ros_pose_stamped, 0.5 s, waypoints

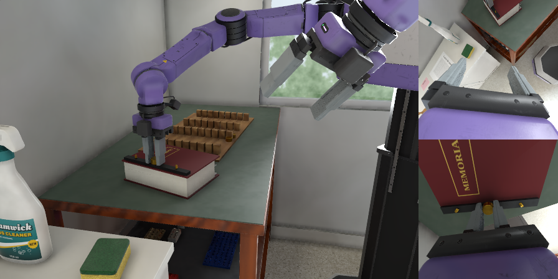R 611 -361 86, 0 0 -100, -47 88 0, 24. L 578 71 321, 21 -62 -76, -87 24 -44, 94. Base. Camera 978 406 436, -55 -77 -34, -81 58 -1
right_pose: {position: {x: 0.6108, y: -0.3607, z: 0.0858}, orientation: {x: 0.240, y: -0.971, z: -0.001, w: 0.000}}
right_gripper: {position: 0.0240}
left_pose: {position: {x: 0.5779, y: 0.0712, z: 0.3211}, orientation: {x: 0.516, y: -0.783, z: 0.337, w: 0.086}}
left_gripper: {position: 0.0940}
base: {forward: 0.0000, left: 0.0000, turn_left: 0.000}

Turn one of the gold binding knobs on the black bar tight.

right_pose: {position: {x: 0.6108, y: -0.3607, z: 0.0938}, orientation: {x: 0.237, y: -0.971, z: -0.001, w: 0.000}}
right_gripper: {position: 0.0340}
left_pose: {position: {x: 0.5779, y: 0.0713, z: 0.3212}, orientation: {x: 0.514, y: -0.784, z: 0.337, w: 0.086}}
base: {forward: -0.0002, left: 0.0000, turn_left: 0.000}
